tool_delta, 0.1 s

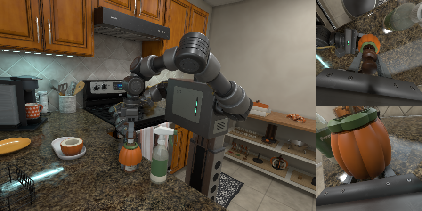R -95 457 695, 18 36 -92, -98 0 -19, 57. L -98 295 693, 0 100 0, 16 0 -99, 41. Base. Camera 480, 2 23 97, 100 -8 0

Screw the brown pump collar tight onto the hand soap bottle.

R500500500500500500490 L500500501500500500490 B500500500
